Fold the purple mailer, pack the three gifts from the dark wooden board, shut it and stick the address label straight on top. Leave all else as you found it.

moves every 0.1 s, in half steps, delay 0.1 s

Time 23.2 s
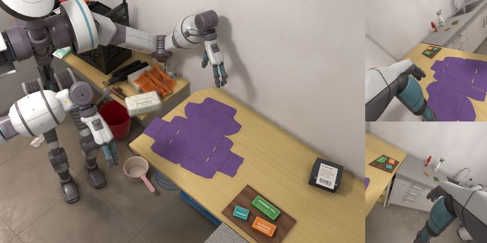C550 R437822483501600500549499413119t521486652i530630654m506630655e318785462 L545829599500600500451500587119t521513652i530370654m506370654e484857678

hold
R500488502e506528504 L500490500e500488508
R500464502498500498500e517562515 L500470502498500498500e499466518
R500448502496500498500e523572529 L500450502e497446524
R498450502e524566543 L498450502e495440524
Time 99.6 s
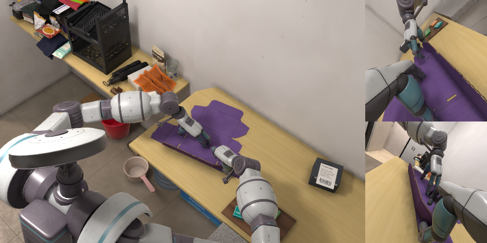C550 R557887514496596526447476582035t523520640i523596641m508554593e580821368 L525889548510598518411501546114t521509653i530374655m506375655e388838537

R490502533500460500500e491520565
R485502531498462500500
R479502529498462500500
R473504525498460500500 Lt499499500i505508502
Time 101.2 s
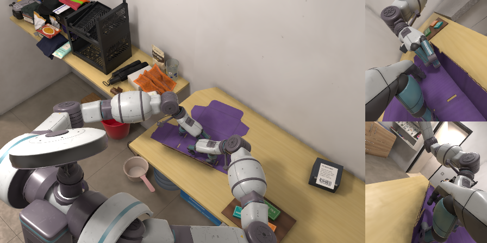C550 R534888521484597520412477541035t522520640i523596641m508554593e574829394 L525889548511598518411501547113t521508653i530375655m506375655e388838537

R547492518500482502500 L498534498
R559492517t501500500 Lt501497501
R565494517494506498500e503480522
R567494519490514496500e507474520 Lt501497501
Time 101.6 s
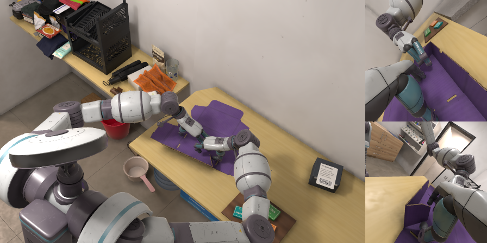C550 R543886524481596518409476532035t523520640i523596641m508554593e573829400 L525889548510598518411501547112t521507653i530375655m506375655e388838537

R569494519488516497500 Li505509502
R571500511488516499500
R580496492494510498500
R589494472496504498500
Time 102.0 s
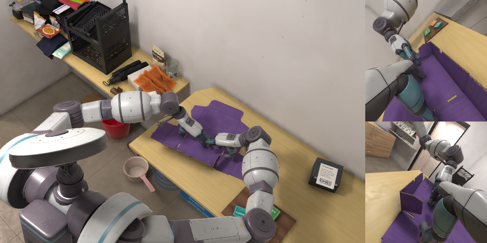C550 R558884526484598512412480544035t523520640i523596641m508554593e574824404 L525888548510598519411500546111t522506654i530375654m506375655e388838537

R592496458e515480475
R590498454e515480475 Lt501498500
R586506448496500502500e511486477
R576514448494500502500e505492484
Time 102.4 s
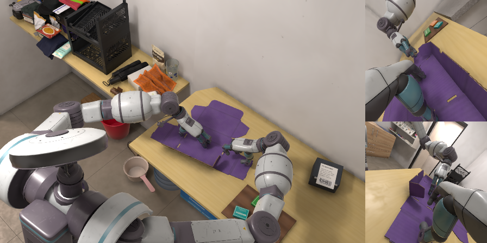C550 R576883517484598512413481545035t523520640i523596641m508554593e577821399 L525888548510598519411500546111t522506653i530375654m506375655e388838537

R549514468494500502500
R519506489 Li505509503
hold
hold
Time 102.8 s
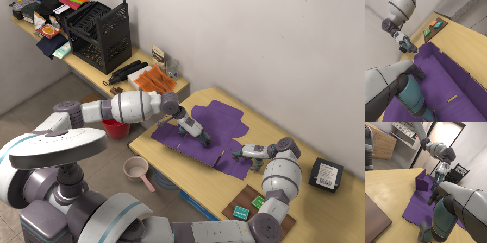C550 R584885511483598509413480545035t523520640i523596641m508554593e577820397 L525888548510598519411500546110t522505653i530375655m506375655e388837537

R500518502500502498500
R500532500 Li505508502
R500534498
R502522502
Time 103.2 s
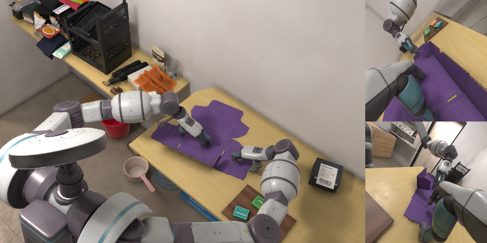C550 R584888510484598509413481546035t523520640i523596641m508554593e577821397 L525888548510598519411500546109t522505653i530375655m506375655e388837537

R502516502 Lt502499500i505508501
R502516502
Li505508501
Rt500499501
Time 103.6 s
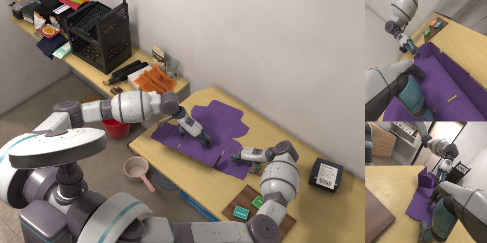C550 R584890510484598509413482546034t523521639i523596641m508554593e577823397 L525888548510598519411500547110t522505653i530375654m506375655e388837537

Rt500499501
Rt500498501
R500510504 Li505509503
R494508506t500498502
R488506511
R486506511
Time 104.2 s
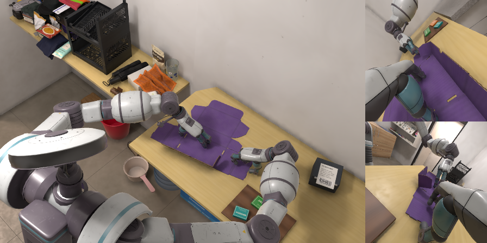C550 R583890510484598509413482546035t523520639i523596641m508554593e577823397 L525888548510598519411500547110t522505653i530375655m506375655e388837537

R490508510 Lt502499501
R492502508
R494496506t500502500
R496488506
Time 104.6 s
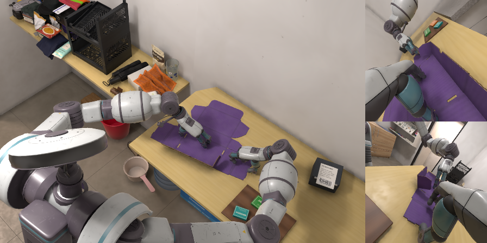C550 R582889511485598509413482546038t523517641i523596641m508554593e577823397 L525888548510598519411500547110t522505654i530375655m506375655e388837537

R494476506t500504499
R486458511t500505498e510480496 Li505507502
R479440515500500502500t500506497e512474495
R463430524t500507497e510474500 Lt501499500
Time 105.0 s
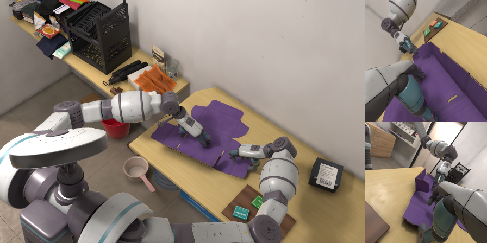C550 R581884512484598509413482546039t523516642i523596641m508554593e578820396 L525888548510598519412500547110t522505654i530376655m506375655e388838537

R449428530e506476504
R436434539t500504498e505480512
R428440544e501486518
R424458544t499501499e497494524
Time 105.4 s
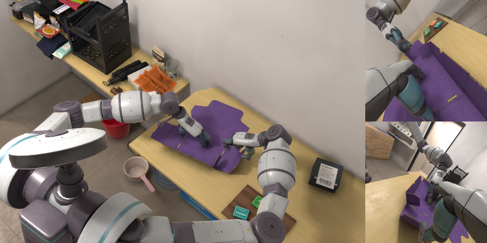C550 R571868517484598509413482546033t523522639i523596641m508554593e580815397 L525888548510598519411500547110t522505654i530375655m506375655e388837537

R428468544e495496526 Li505507501
R432486539t499500500e493500526
R438496539e491504528
R444504535t500500501e491508526
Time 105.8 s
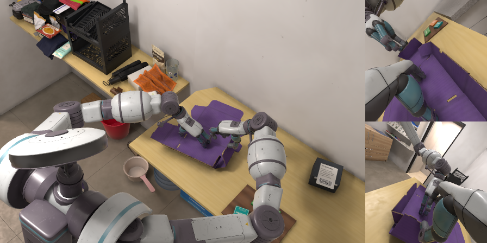C550 R555861525484598509413482546033t523522638i523596641m508554593e579814402 L525888548510598519411500546110t522505654i530375654m506375655e388837537

R453512530t501499501e491510522
R471522519 Li504508502
R490528510t501499501
R506532502
